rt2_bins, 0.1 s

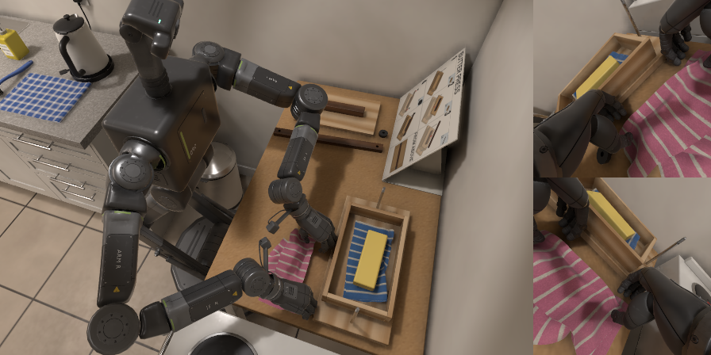R 443 -277 17, 0 0 -100, 98 21 0, 34, tips 15 22 124, 21 71 126, 4 71 125, -13 72 122, -28 73 110. L 447 -98 19, 0 0 -100, -98 21 0, 34, tips 15 -22 124, 21 -71 125, 4 -71 125, -13 -72 121, -28 -74 110. Base. Camera 533 -576 1045, -24 53 -81, 94 33 -6

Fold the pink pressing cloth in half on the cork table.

0 128 128 127 128 128 128 164 128 128 128 128 128 128 128 128 128 128 128 128 128 128 128 128 128 127 128 128 128 163 128 128 128 128 128 128 128 128 128 128 128 128 128 128 128 128 128 128
